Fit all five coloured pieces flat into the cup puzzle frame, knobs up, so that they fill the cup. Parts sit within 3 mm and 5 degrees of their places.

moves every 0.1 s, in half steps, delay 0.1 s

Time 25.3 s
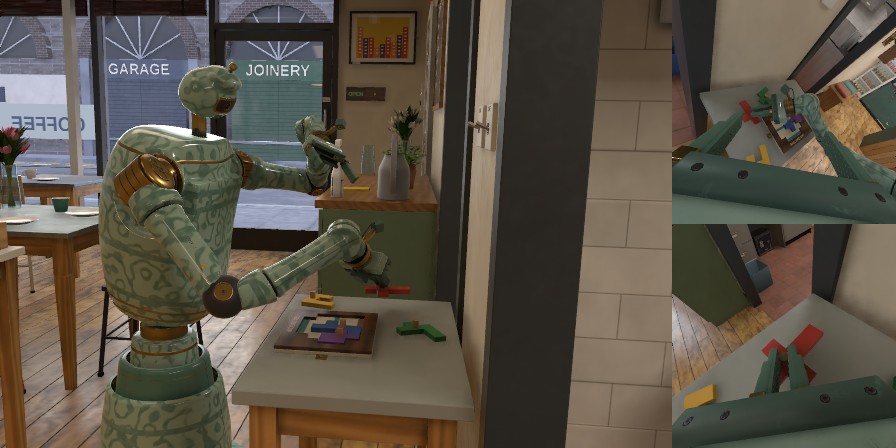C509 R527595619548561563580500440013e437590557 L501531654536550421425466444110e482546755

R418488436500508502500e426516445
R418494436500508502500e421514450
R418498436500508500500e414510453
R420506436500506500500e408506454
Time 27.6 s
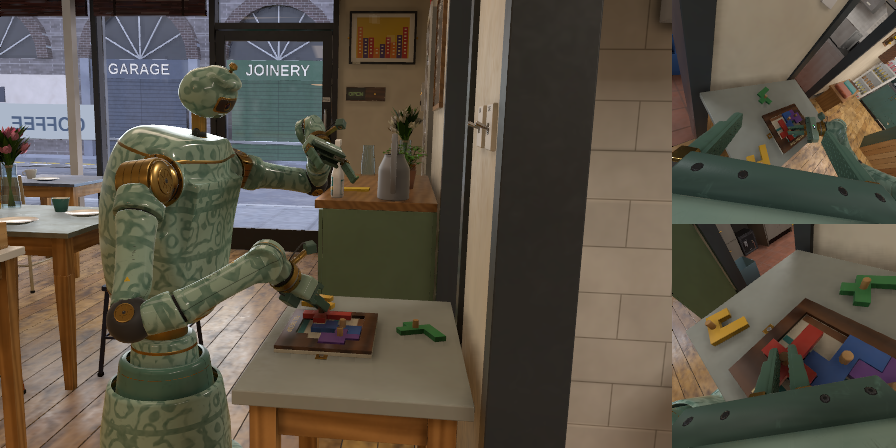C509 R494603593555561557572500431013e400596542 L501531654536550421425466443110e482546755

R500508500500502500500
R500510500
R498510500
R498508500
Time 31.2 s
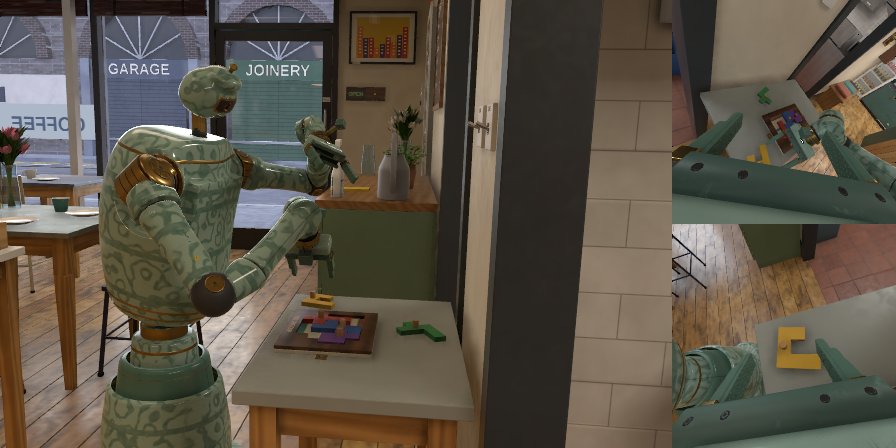C509 R486594634507580560599500488085e441583551 L501531654536550422425466443110e482546755

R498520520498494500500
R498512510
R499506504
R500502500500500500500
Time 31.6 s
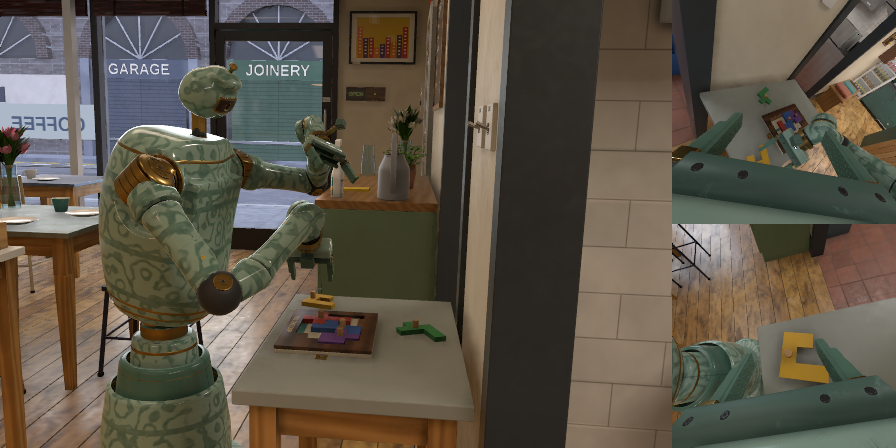C509 R486597637505580559600500491085e442584553 L501531654536550421425466443110e482546755

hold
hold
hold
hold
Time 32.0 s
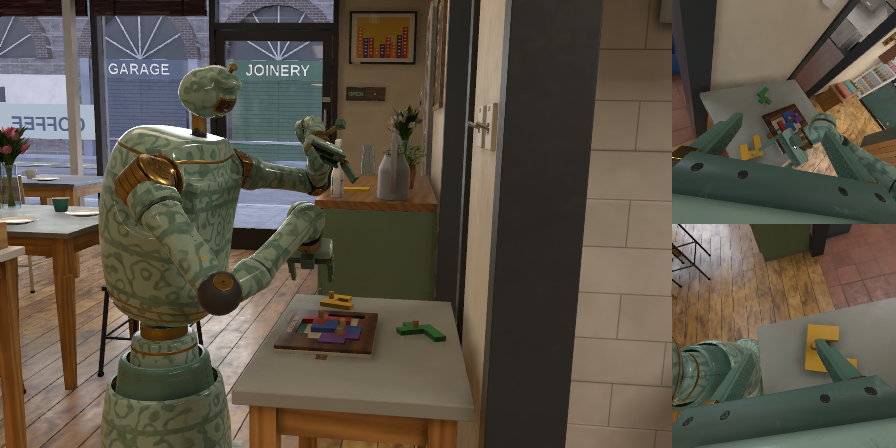C509 R486598637505580559600500491085e442584553 L501531654536550421425466443110e482546755

hold
R500500500500500500460
R506502501500500500460
R515506505500500500460
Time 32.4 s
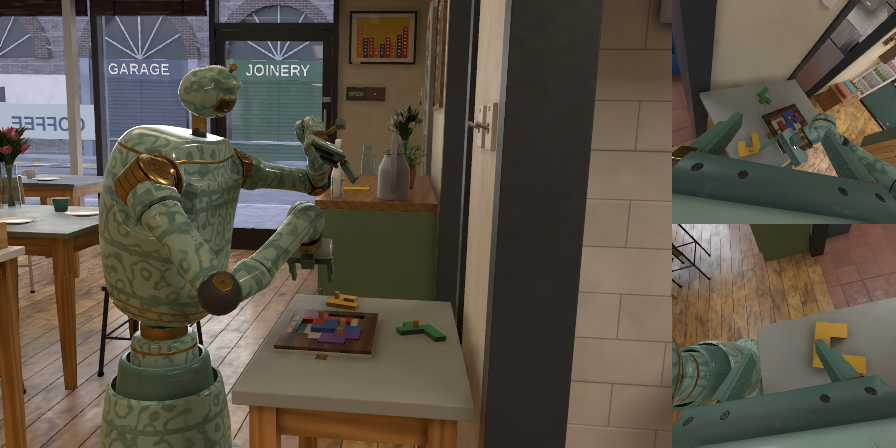C509 R486598637505580559600500491067e442584553 L501531654536550421425466443110e482546755

R531512509
R545520511
R549530512
R545538510
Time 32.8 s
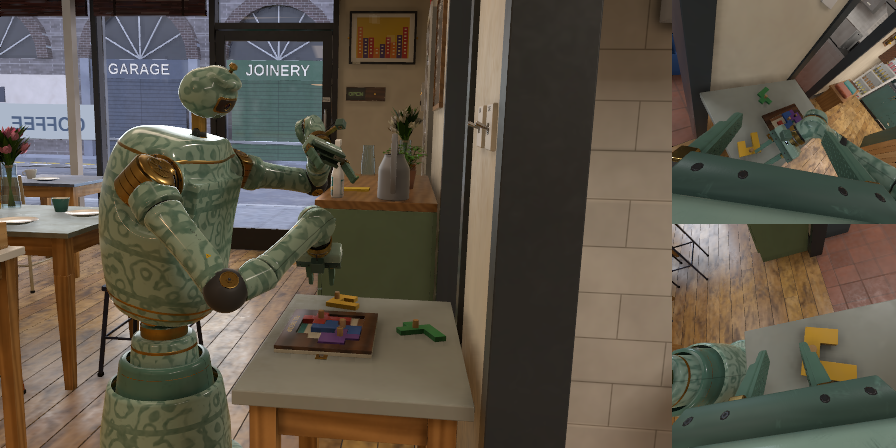C509 R494602639505581559600501491043e445583557 L501531654536550422425466443110e482546755

R527536506e499512522
R512528502
R502526500498500500460
R502526500498500502460
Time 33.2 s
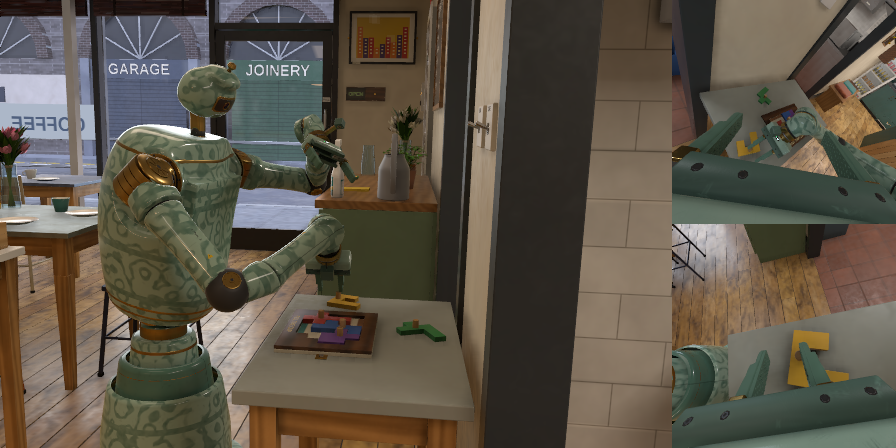C509 R498605640506580560600499491042e445584560 L501530654536550421425466443110e482546755

R500526502499500506466
R491526502
R494524501497502505500
R494514501
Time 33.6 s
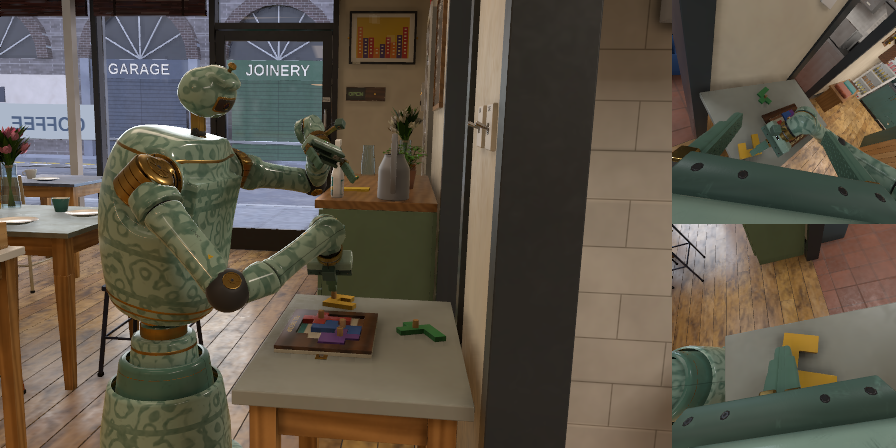C509 R499605640507579561600498491000e445585560 L501531654536550421425466443110e482546755

R494502499497504505500
R497486493497514503500
R501472484498524502500
R507468479498534500500e496490479
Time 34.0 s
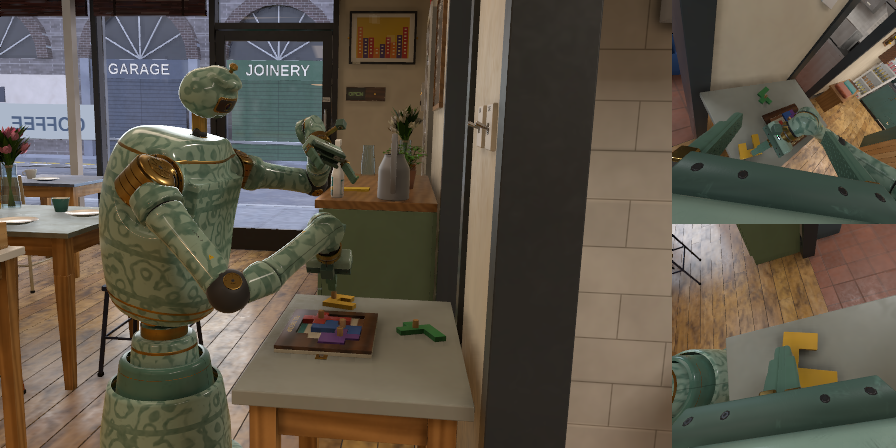C509 R499603639510580559599500484000e445585559 L501531654536550421425466443110e482546755

R509474477500538500500e496482469
R509482475500540500500e495482466
R509484475500540500500e496484471
R509486475500540500500e498482471
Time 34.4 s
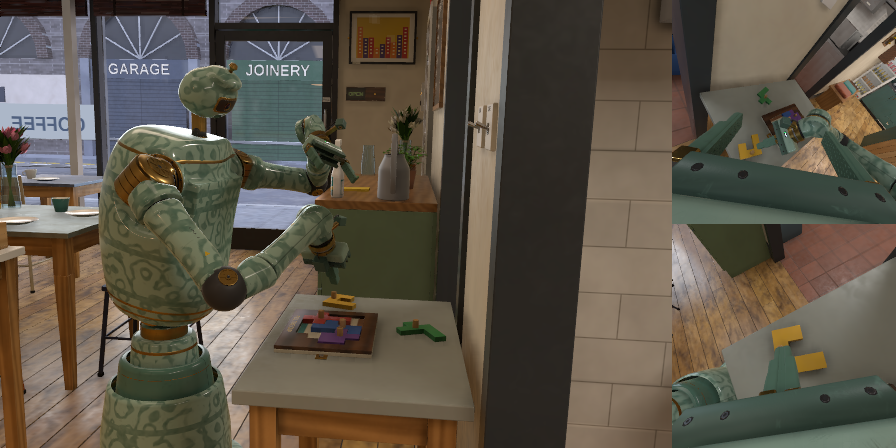C509 R501599634525581554591500458000e444582554 L501531654536550421425466443110e482546755

R510488473500538500500e500474469
R510490473500538500500e502470470
R509490475502540500500e506468473
R509492475502540500500e509464475
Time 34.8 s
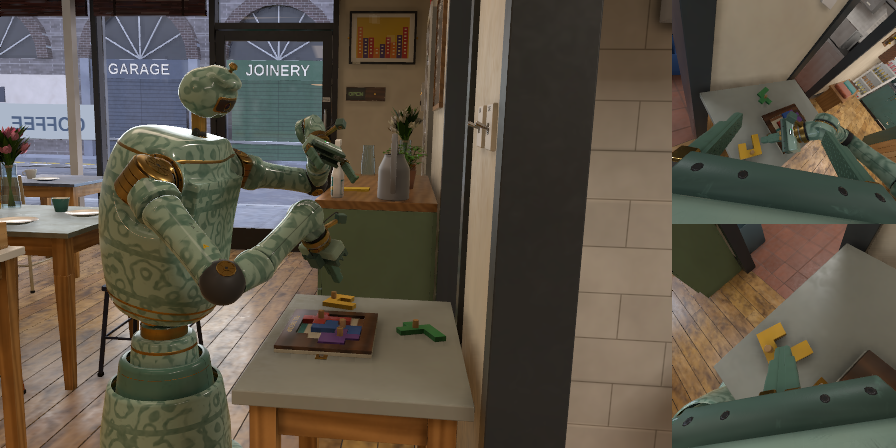C509 R504596628541580543573500431000e445575546 L501531654536550421425466443110e482546755

R510494473500540500500e513462478
R508494473500540500500e514460483
R507494475500540500500e518452483
R507492475500540500500e526430483
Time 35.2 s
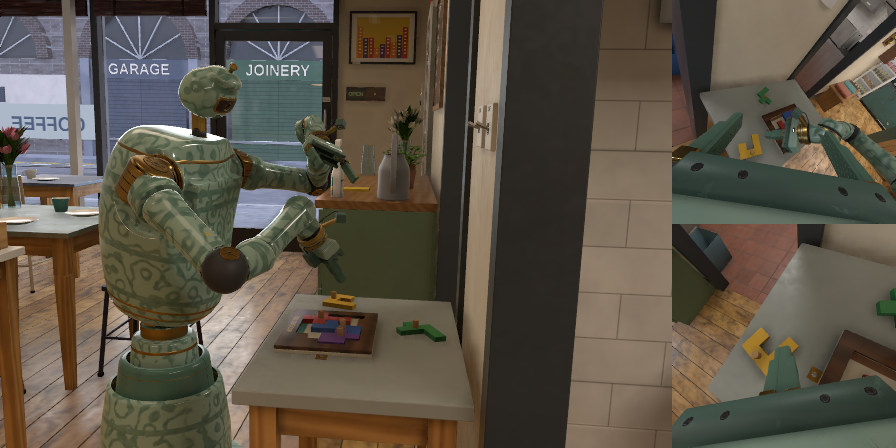C509 R506595623552580530550500413000e448567542 L501531654536550421425466443110e482546755

R507492475500538500500e534412485
R508494473500540502500e535406491
R508496473500540502500e533410501
R508494473500540500500e529420508
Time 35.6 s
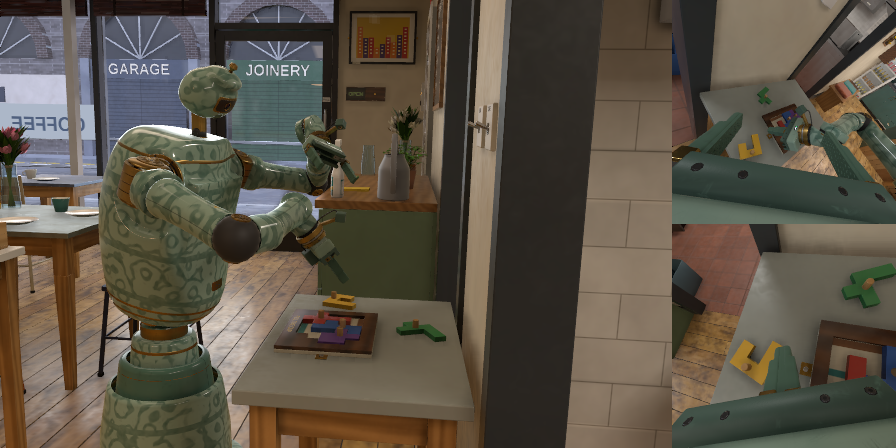C509 R507594617558580514523500403000e454548540 L501531654536550422425466443110e482546755

R506496473500540500500e526434514
R506496473500540500500e523444519
R507496475500540502500e520454521
R505496475500540502500e518464522
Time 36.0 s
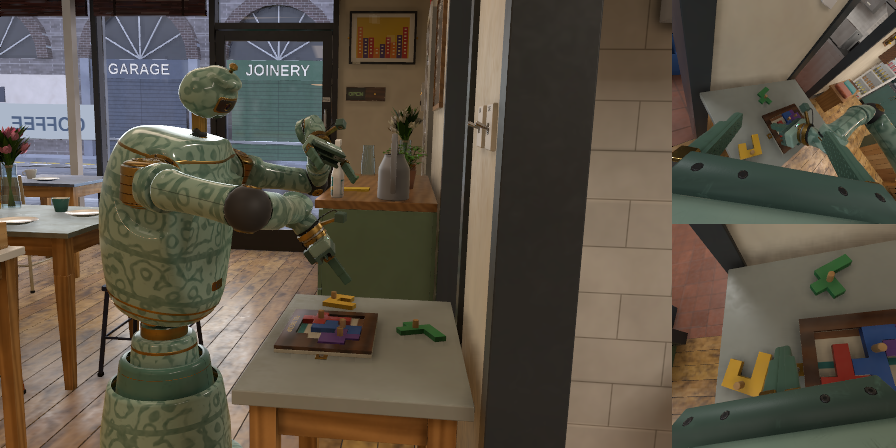C509 R509593611559580497495500400000e459537544 L501531654536550422425466443110e482546755

R505498475500540500500e517466524
R505498475500540500500e517458526
R503498474500540500500e517454528
R505498475500540500500e516454532
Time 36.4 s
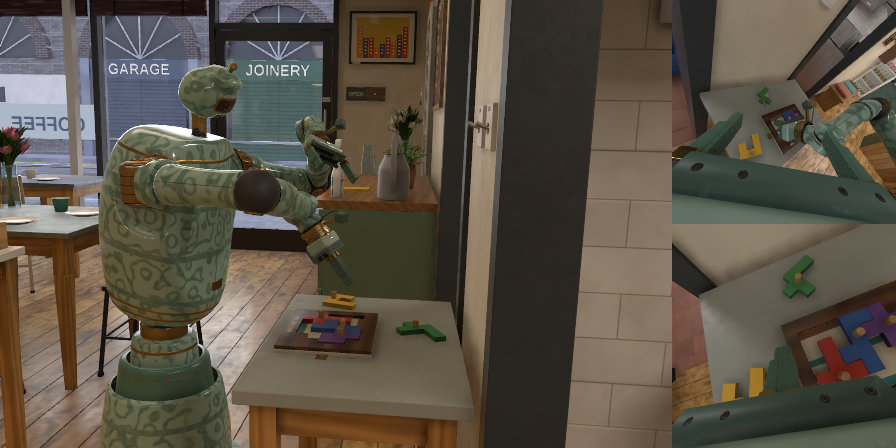C509 R510593606557580482470500405000e462531548 L501531654536550422425466443110e482546755

R505500475500538502500e514458532
R505498475500538502500e513458535
R503498474500540500500e510462531
R503500474500540500500e509478526
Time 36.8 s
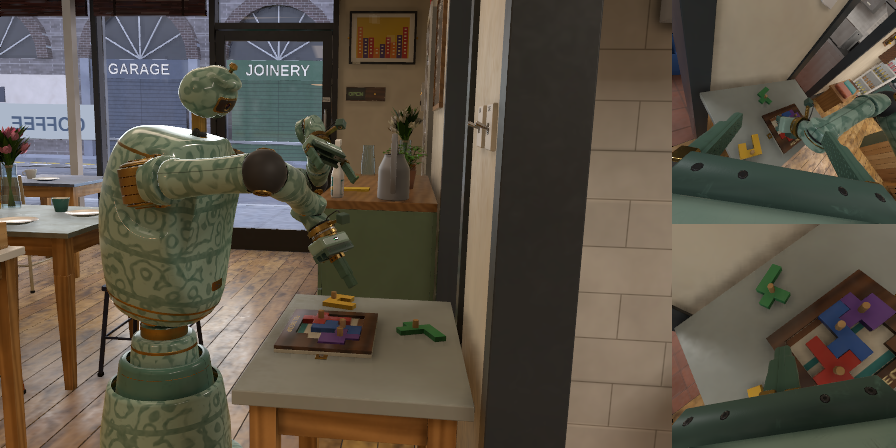C509 R512593600548580465441500419000e465520556 L501531654536550422425466443110e482546755

R503502474500540500500
R503502474500540500500
R503502474500540502500
R503502474500540502500
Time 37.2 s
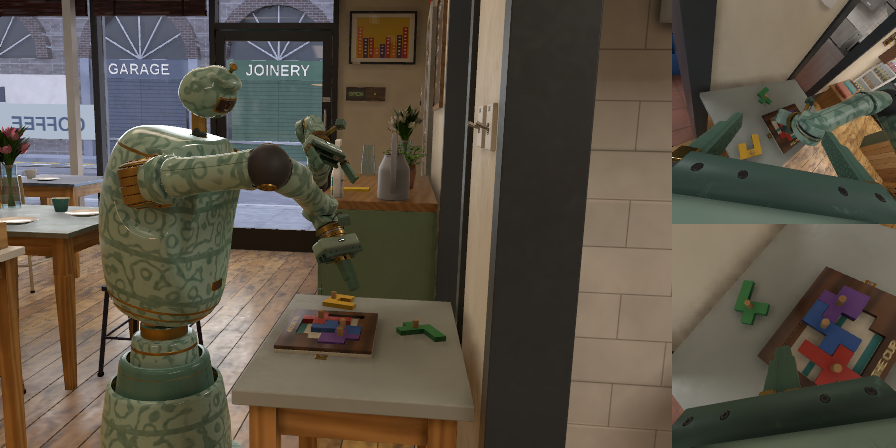C509 R513594594536581453420500440000e467520560 L501531654536550422425466443110e482546755

R503504474500540500500
R503508474500540500500
R503512476500538500500
R502514480500534500500
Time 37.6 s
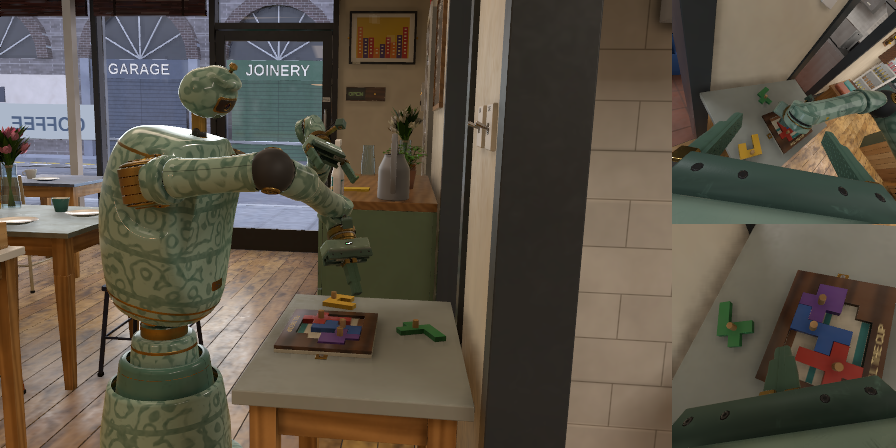C509 R514595589521581445407500465000e468523562 L501531654536550422425466443110e482546755

R502518482500528500500
R501522488500518500500
R499524494500510500500
R498518498
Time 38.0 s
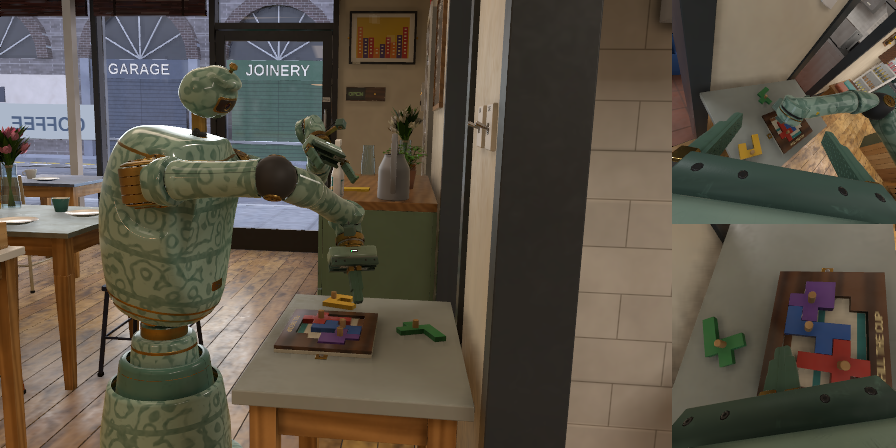C509 R514599587513581442402500478000e469526564 L501531654536550422425466443110e482546755

R500508500
R500502500
hold
hold
hold
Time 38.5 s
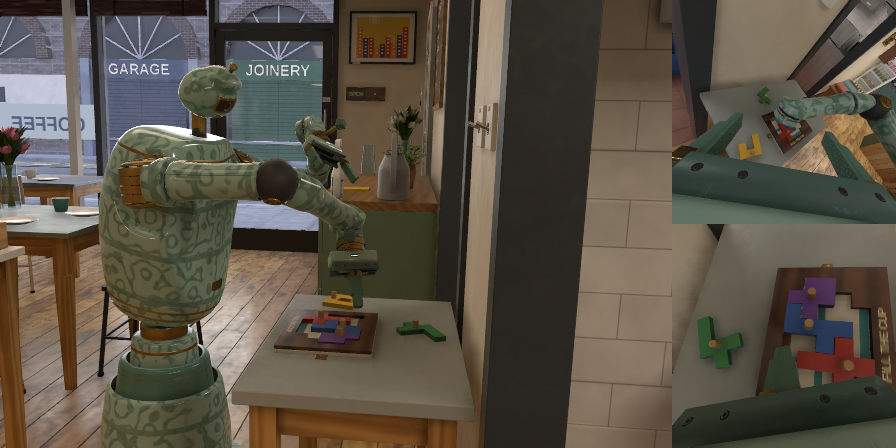C509 R514601587512581442402500479000e469528564 L501531654536550421425466443110e482546755

hold
hold
hold
R498498500
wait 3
R498486502500500500521
R498474502500498500500
R498464508500488498500
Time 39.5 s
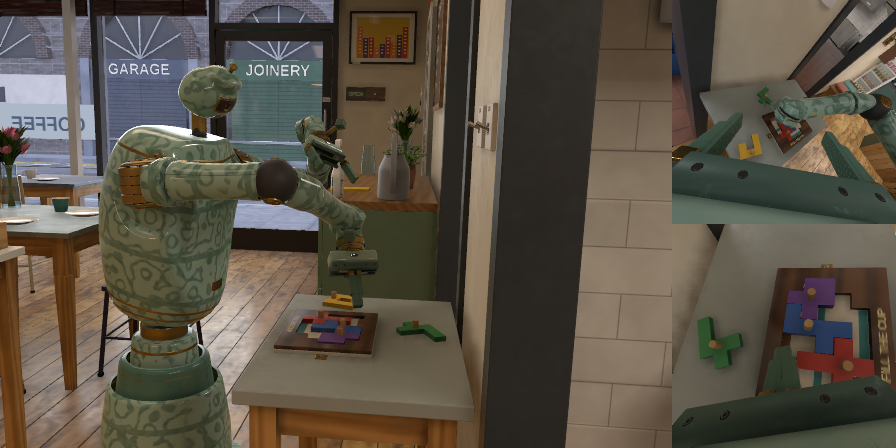C509 R514599587512581442402500479021e469526564 L501531654536550421425466443110e482546755

R497462516498476498540
R493466521498468500540
R493476523500464500534
R493484525500462500500
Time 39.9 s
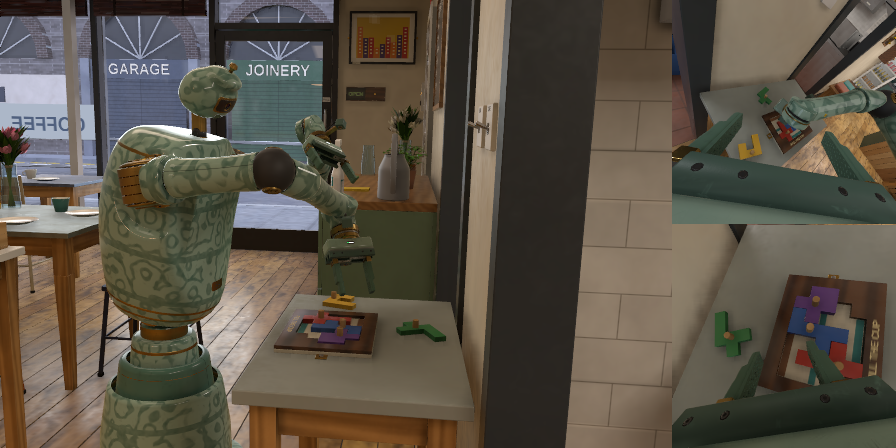C509 R513593590523580445408500462076e467520562 L501531654536550421425466444110e482546755

R492488527500460500500
R495490525500460500500
R493492525500460500500
R492492527500462500500
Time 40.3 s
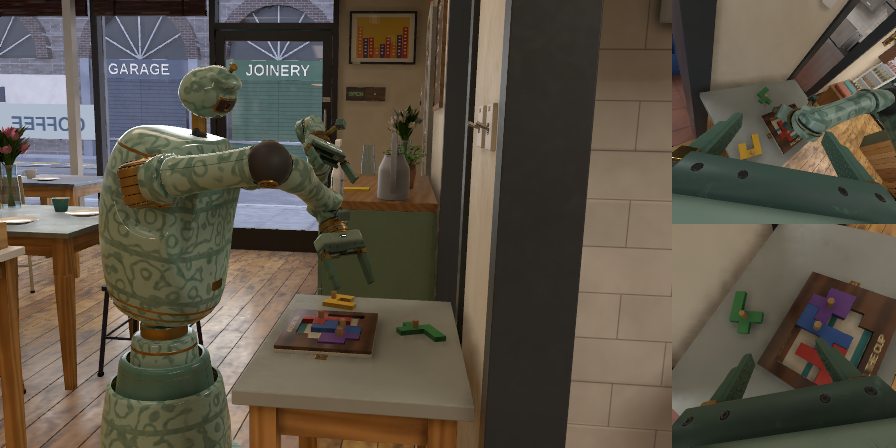C509 R512590595537580454422500437085e466517559 L501531654536550421425466444110e482546755

R492494527500462500500
R492496527500462500500
R492496527500460500500
R492496527500460500500
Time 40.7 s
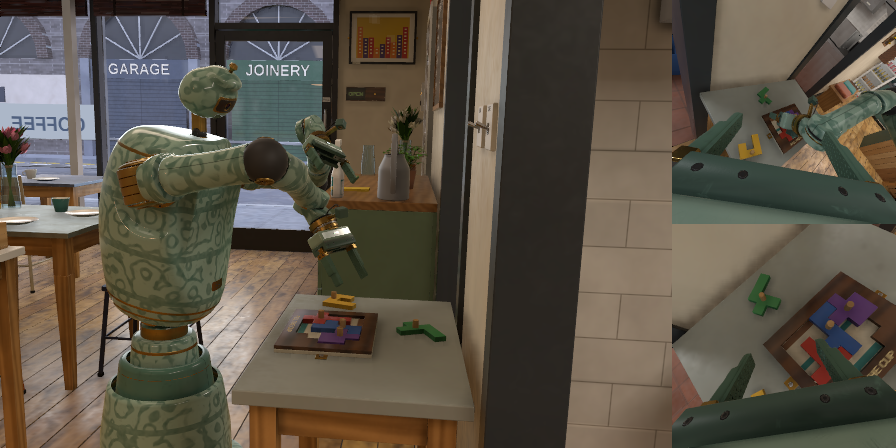C509 R511590600548580464440500420085e465517556 L501531654536550421425466443110e482546755

R493498525500462500500
R492498527500462498500
R492498527500462498500
R490500527500460500500
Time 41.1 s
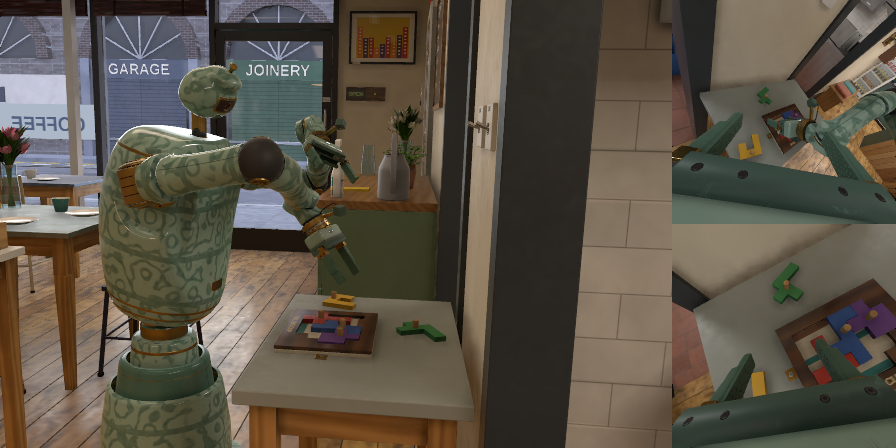C509 R509589607557580481468500405085e462517552 L501531654536550421425466443110e482546755

R490500527500460500500
R490500529500460500500
R490500529500462500500
R490500529500462500500e491500486
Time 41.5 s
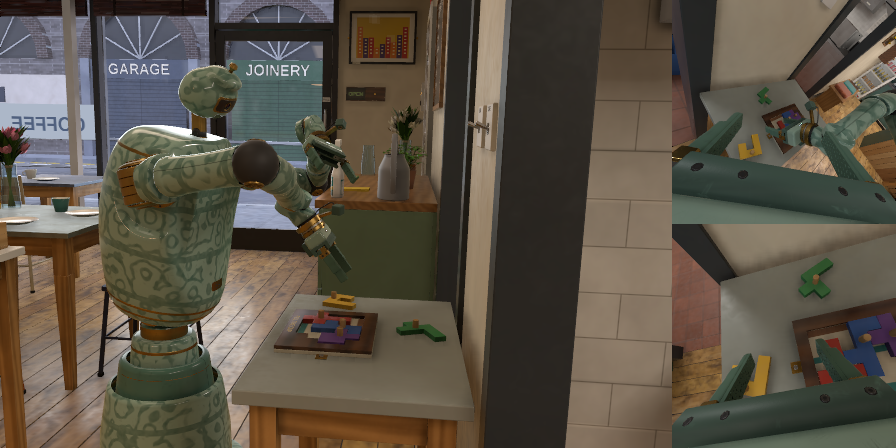C509 R507589612560580498497500400085e460518548 L501531654536550421425466443110e482546755

R490500527500462498500
R492500527500460498500
R490502527500460500500
R490502527500460500500
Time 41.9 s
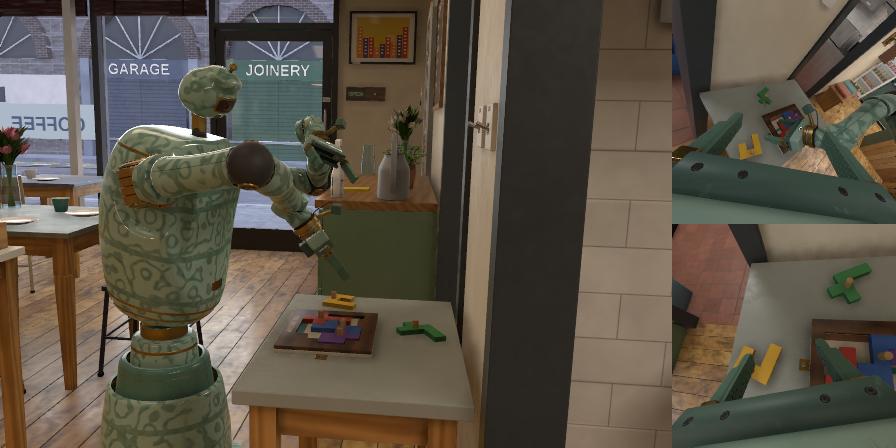C509 R506590618559580512521500402085e459518545 L501531654536550421425466443110e482546755

R488502528500462500500
R488502528502462500500
R488502528502460500500e493498492
R490504527500460500500
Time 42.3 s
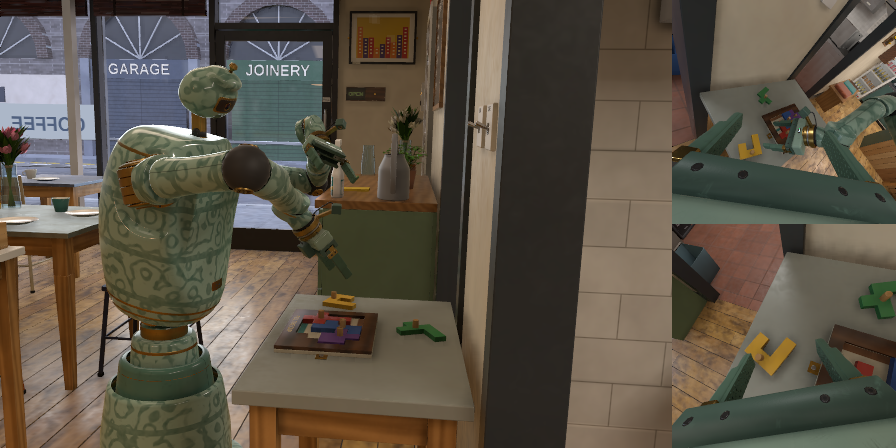C509 R503590623553580528547500412085e457520542 L501531654536550421425466443110e482546755

R490504529500460500500
R488504528500462500500
R488506528500462498500
R488508528500460500500e507488514
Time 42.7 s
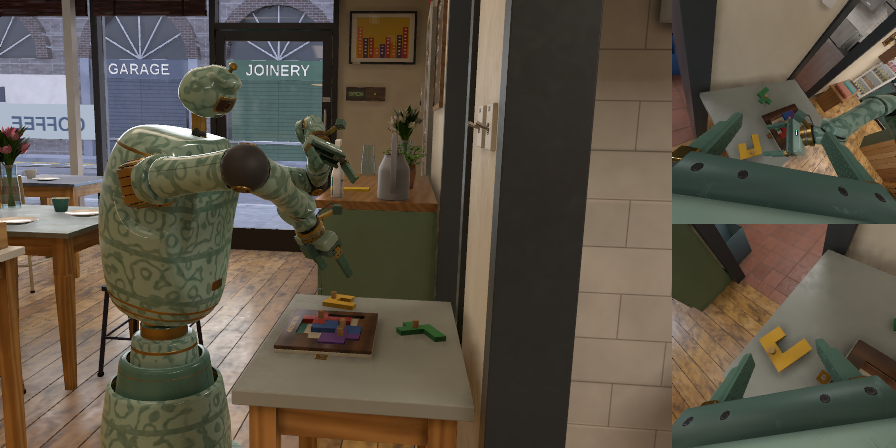C509 R501591630541580544573500431085e457519543 L501531654536550421425466443110e482546755

R488510528502462500500e509486516
R491508525502468500500
R493512521500472500500
R497514516500480500500
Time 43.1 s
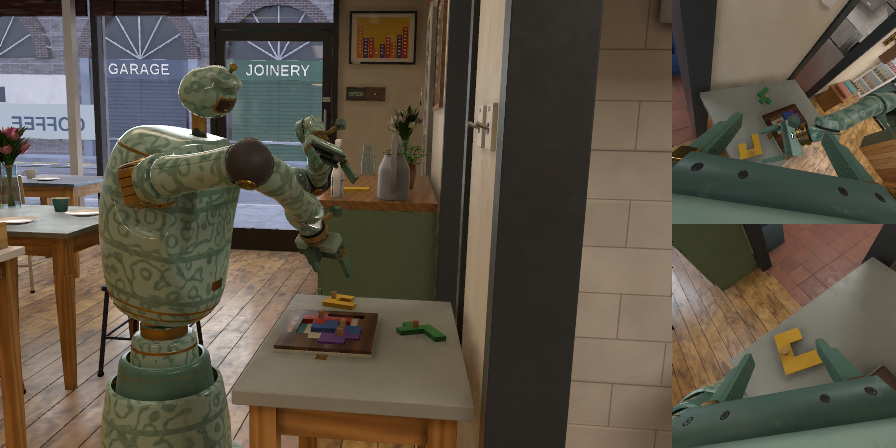C509 R499593635530580553587500450085e459517546 L501531654536550422425466443110e482546755

R498516512500488500500
R497514505
R498508502
hold
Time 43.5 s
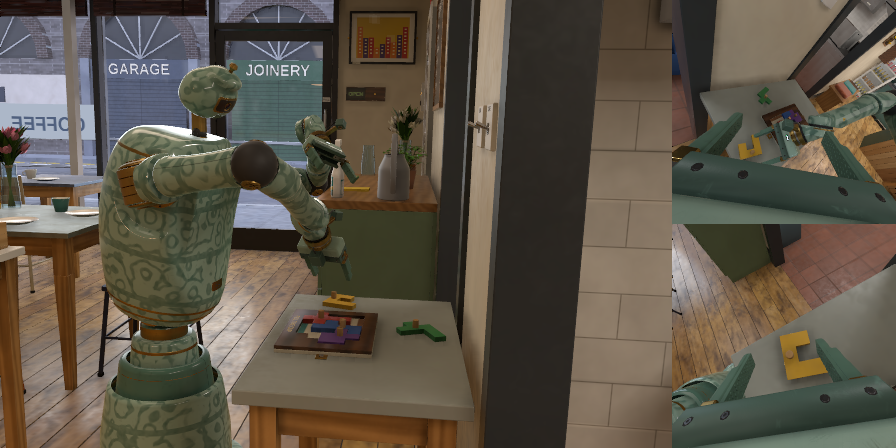C509 R499597637525580555591500459085e461518548 L501531654536550422425466443110e482546755

hold
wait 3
R502508502500500500460
R503520505500500500460
R505538507500500500472
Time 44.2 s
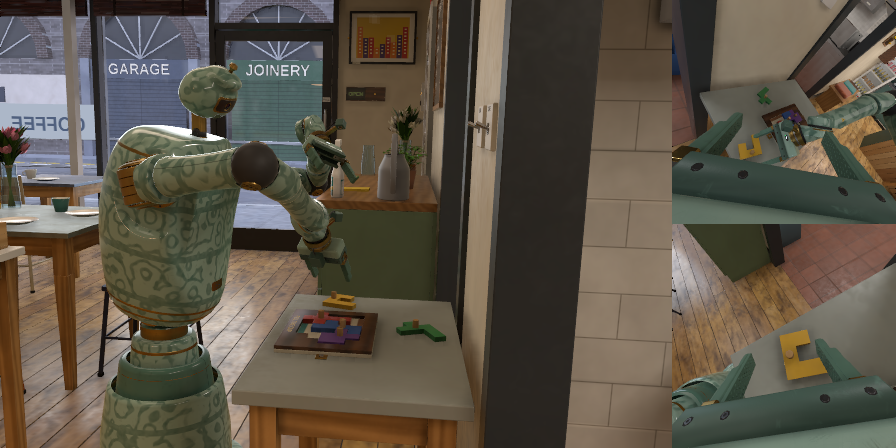C509 R499598638525580555591500459055e461520549 L501531654536550421425466443110e482546755

R506548509
R506544509
R505532507
R503518503
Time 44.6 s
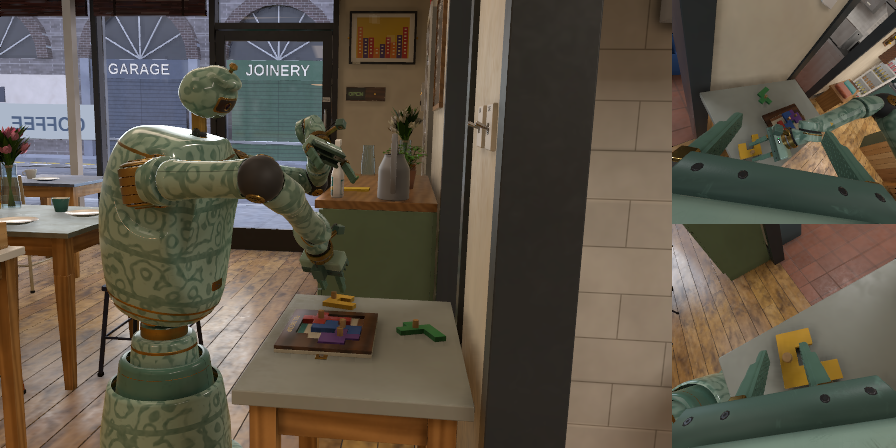C509 R500607639524580555591501459042e464527551 L501531654536550422425466443110e482546755

Re502500502
hold
R500498500500500500460
R498498500500500500460
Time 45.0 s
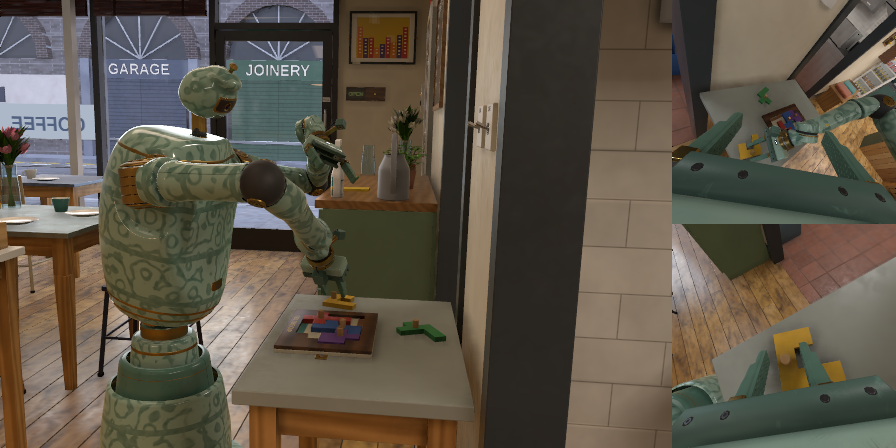C509 R501609640525580555591500459042e464527552 L501531654536550421425466443110e482546755

R498498500500500500469
hold
hold
hold
R500488500
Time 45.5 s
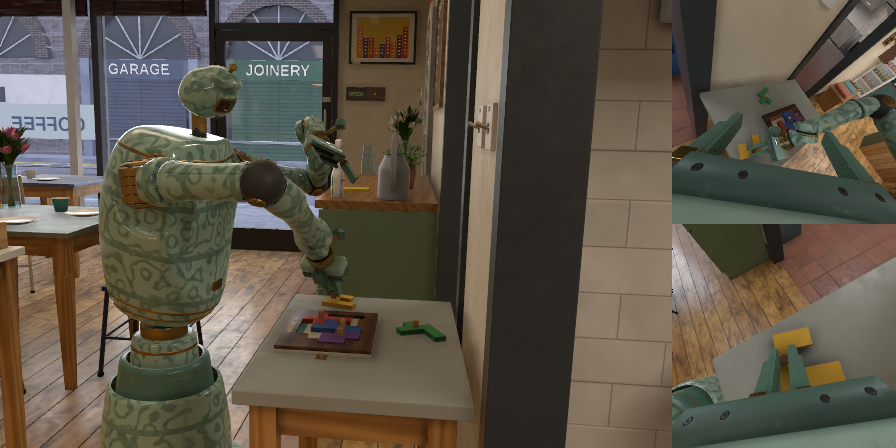C509 R501609640524580555591500459012e464527552 L501531654536550421425466443110e482546755

R500476498500504500500
R502466490500514500500
R505462485500524500500
R508466479500534500500
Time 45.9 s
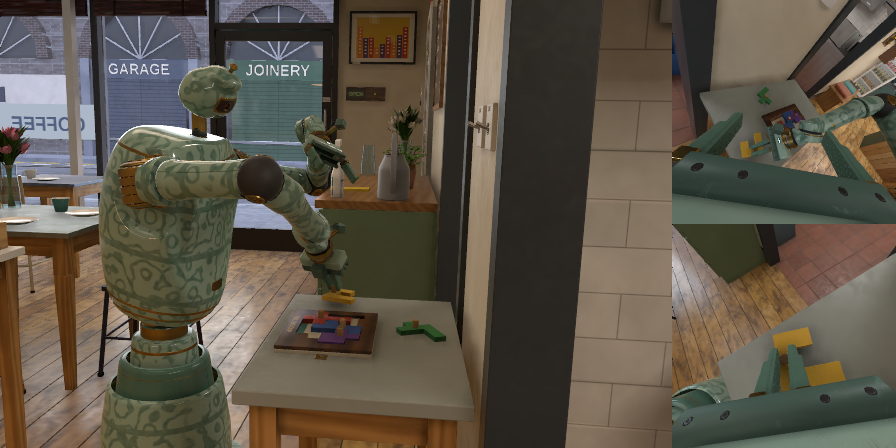C509 R501603638529580553587501451012e462525549 L501531654536550421425466444110e482546755

R509474475500538498500
R508482473500540498500
R508484473500540500500e494504491
R507488475500540500500e498500498
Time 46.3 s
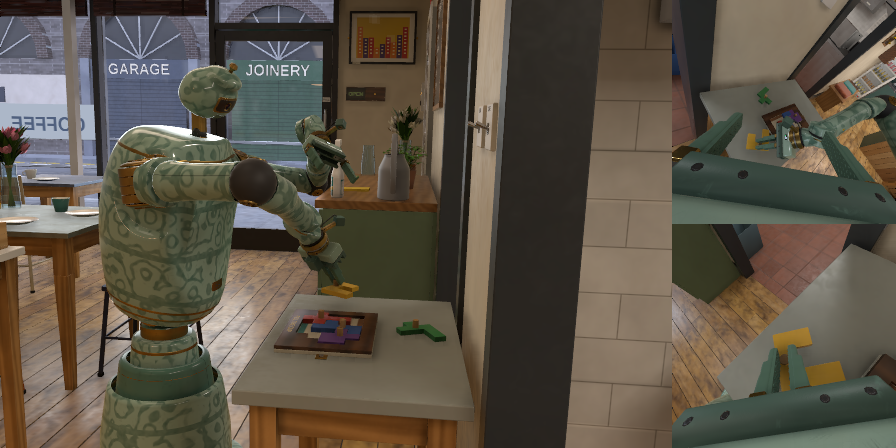C509 R503598632543580543570500429012e460526545 L501531654536550421425466443110e482546755

R509488475500540500500
R507492475500540500500
R508492473500540500500
R508492473500540500500
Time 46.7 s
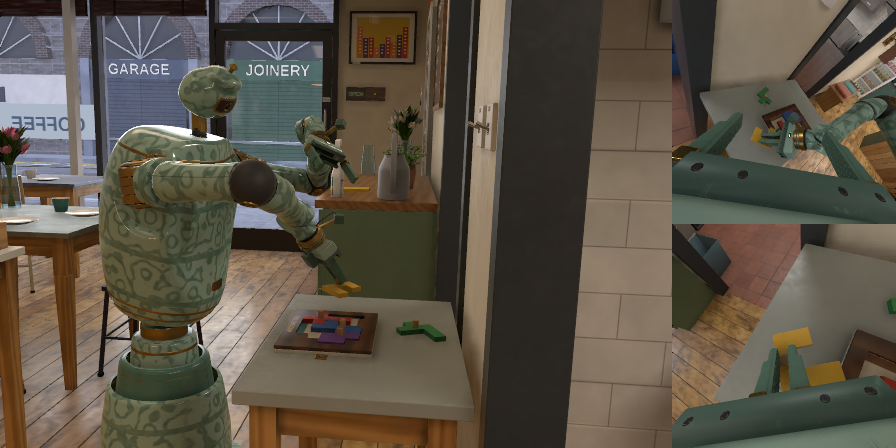C509 R505597628552579531550501413012e460527545 L501531654536550421425466443110e482546755

R507492475498540500500
R505492475498540500500e510486519
R505492475500538500500e510486521
R506494473500538500500
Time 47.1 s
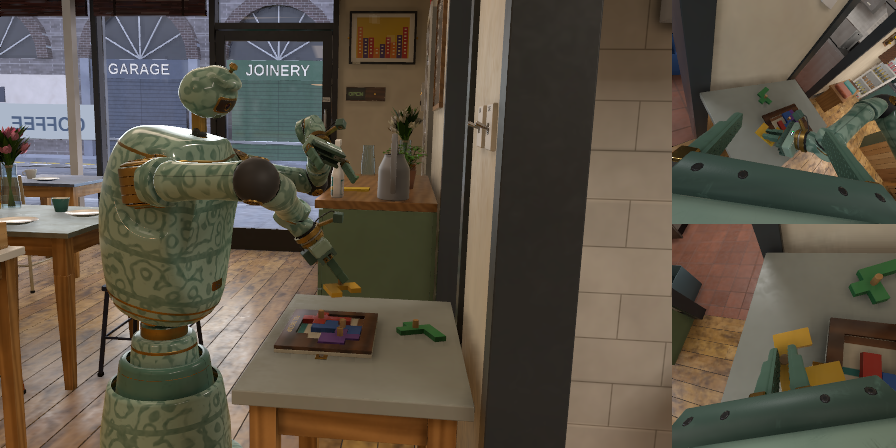C509 R507595622559579514523500403012e462526548 L501531654536550421425466443110e482546755

R506496473500540500500
R508494473500540500500
R505494475500540500500
R505496475500540502500e512482529
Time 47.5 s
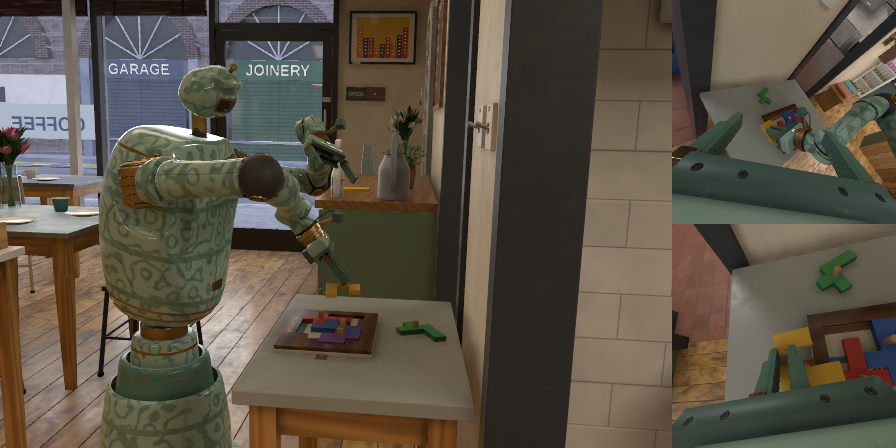C509 R508594616560579495491501400012e464524552 L501531654536550422425466443110e482546755

R505496475498540502500e512468531
R503496474498540500500e510474529
R503496474500540500500e509484526
R504498472500540500500e508488522
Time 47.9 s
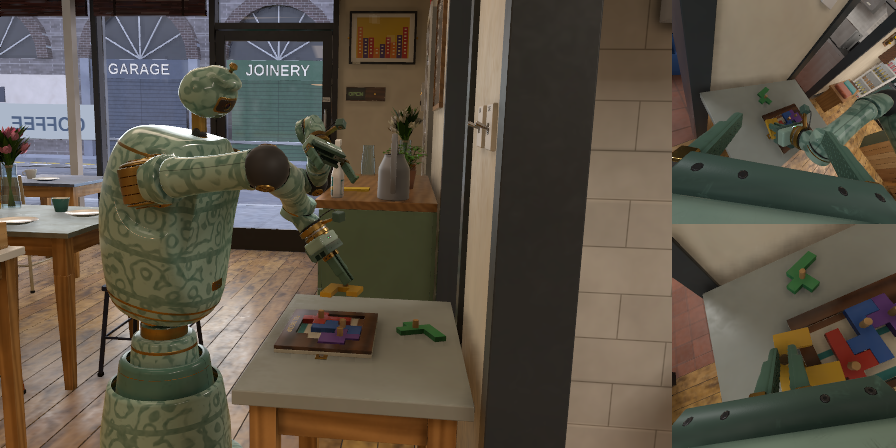C509 R509594611557580480466500406012e466520557 L501531654536550421425466443110e482546755

R503496474500540500500e508480530
R503496474500540500500e507484526
R503496474500538500500
R503498474500538500500
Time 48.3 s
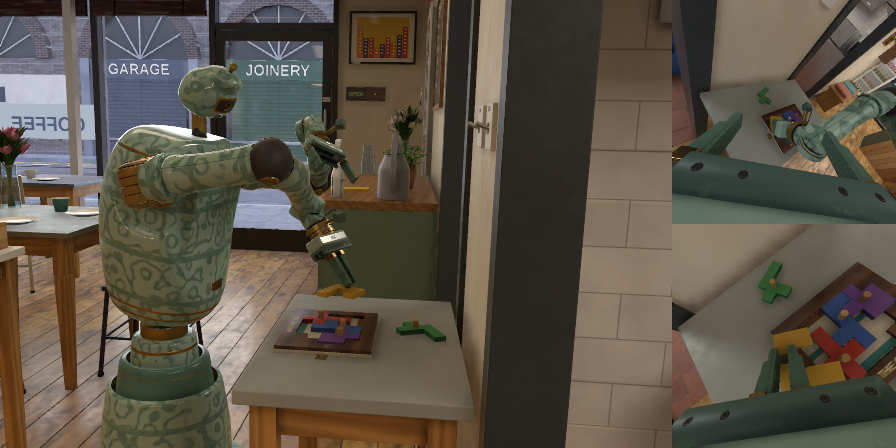C509 R511593605548580463438500422012e467517563 L501531654536550421425466443110e482546755

R503500474500540500500
R503500474500540502500
R503498476500540500500
R503500476500538500500
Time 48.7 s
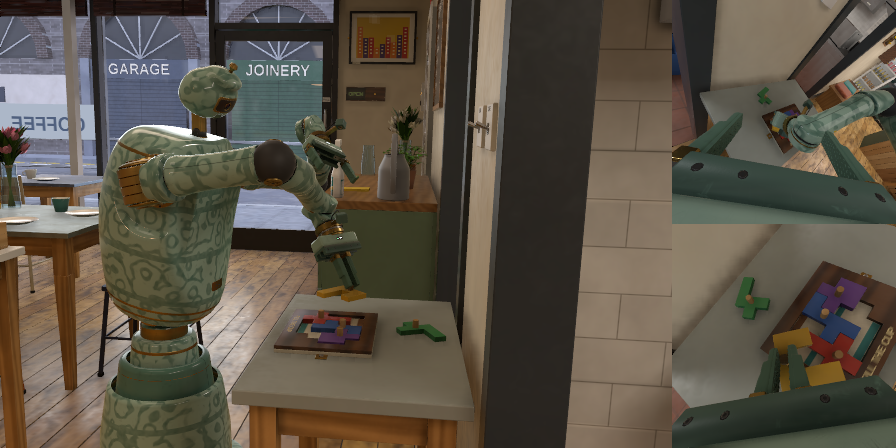C509 R512593599535580451418500442012e468518565 L501531654536550422425466443110e482546755

R501500474500540500500
R501502474500540500500
R503502476500540500500
R503504476500538500500
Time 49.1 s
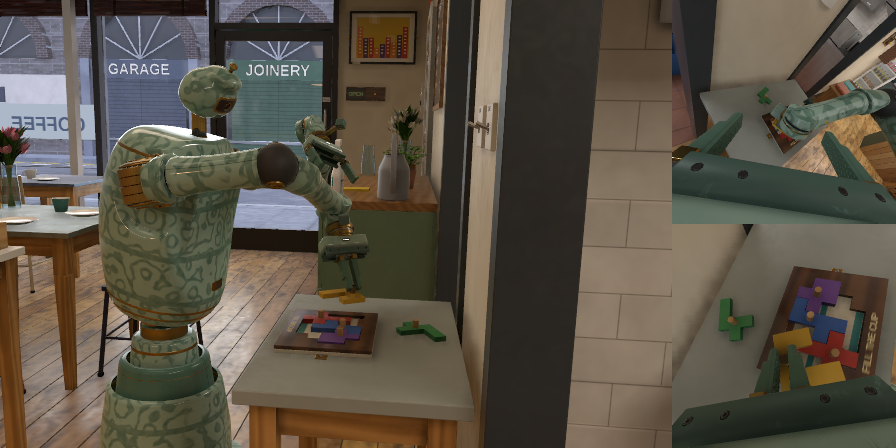C509 R512594594519580443405500468012e469520568 L501531654536550422425466443110e482546755

R503504476500538500500
R501508476500540500500
R501510476500538500500
R502514480500534500500
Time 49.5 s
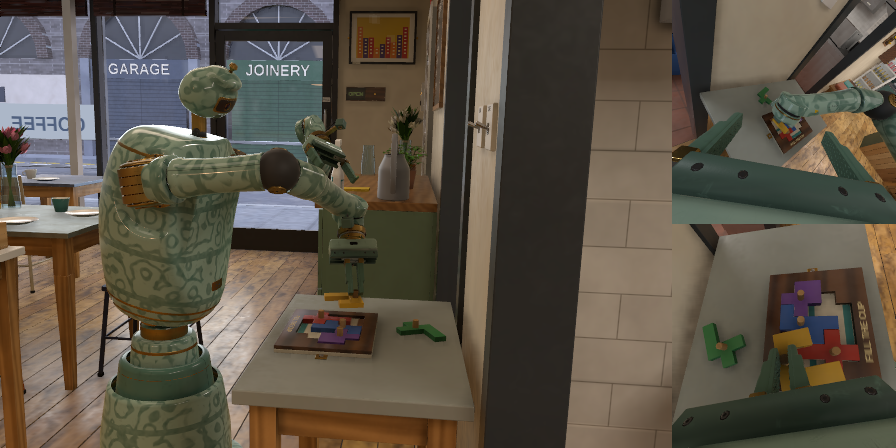C509 R513595589502580440400500496012e470523570 L501531654536550422425466443110e482546755

R502518482500528500500
R500522490500518500500
R499522494500510500500
R498516498
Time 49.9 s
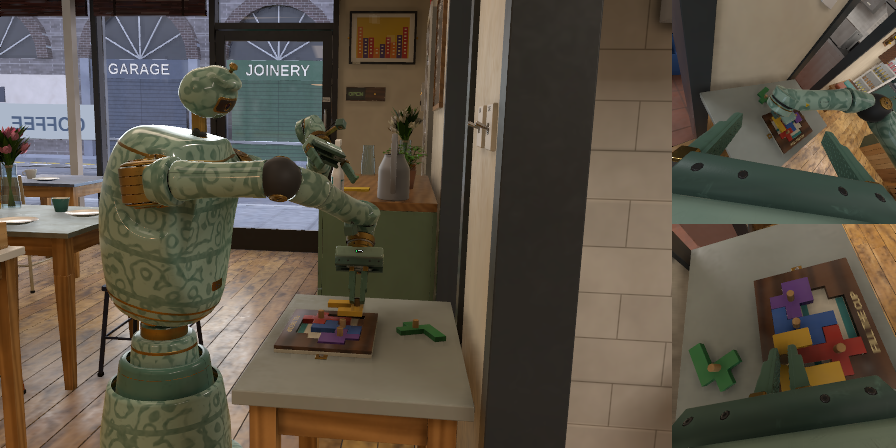C509 R513600587493580440401500511012e471528571 L501531654536550422425466443110e482546755

R500508500
hold
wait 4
R498500498
R499504494
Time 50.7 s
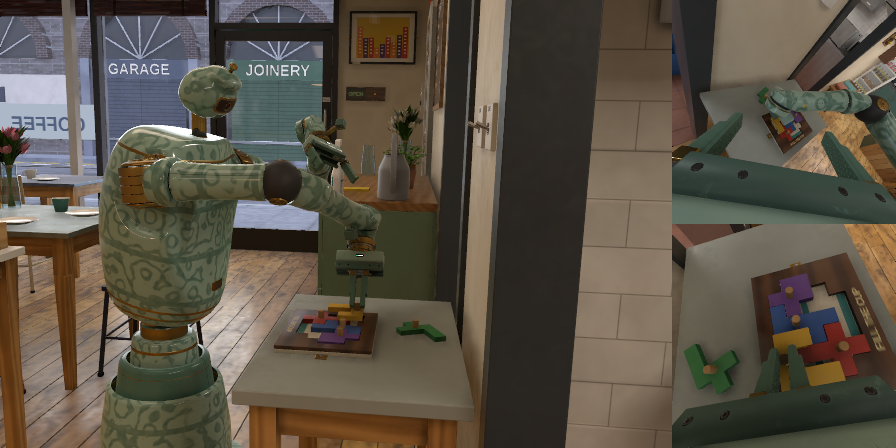C509 R513601587493580440401500511012e471529571 L501531654536550421425466443110e482546755

R499506494500502500500
R499508496
R498508500
R500508500
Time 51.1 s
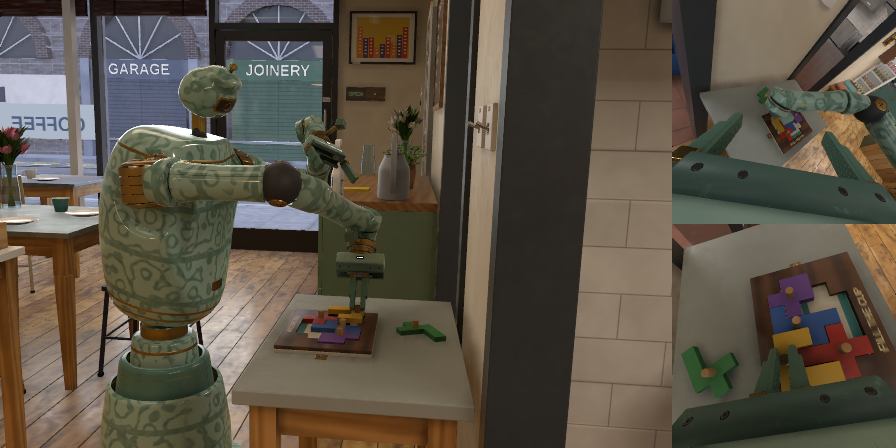C509 R513603585492580440401500512012e471530571 L501531654536550421425466443110e482546755

R500508500
R498510500
R498510500
R498510500
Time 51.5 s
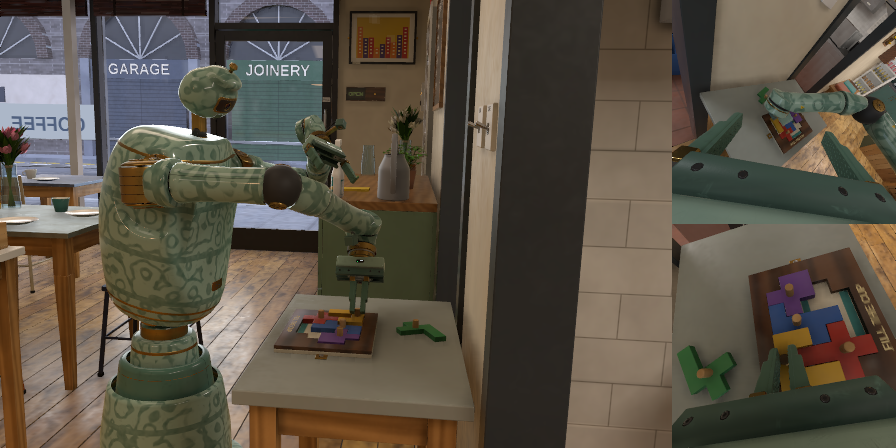C509 R513605585493580440401500512012e471531571 L501531654536550421425466443110e482546755

R500508500
R500506500
hold
hold
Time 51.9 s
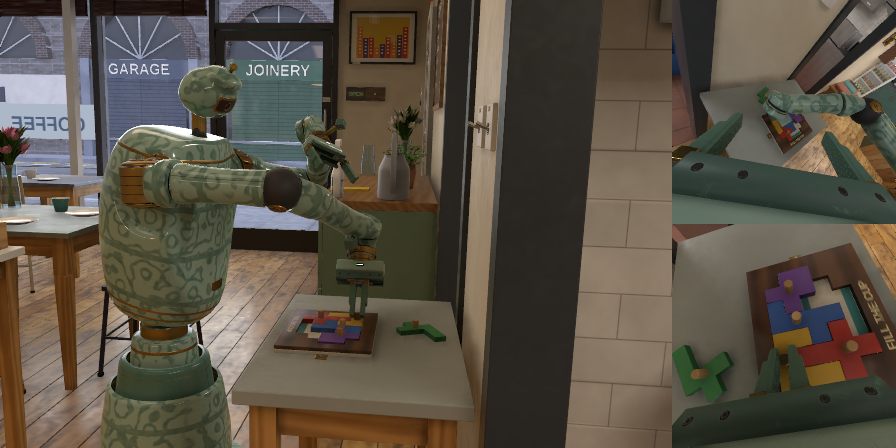C509 R513606585492580440401499512012e471532571 L501531654536550421425466443110e482546755

R498502500500500500510
R498502500500500500509
hold
R500490500
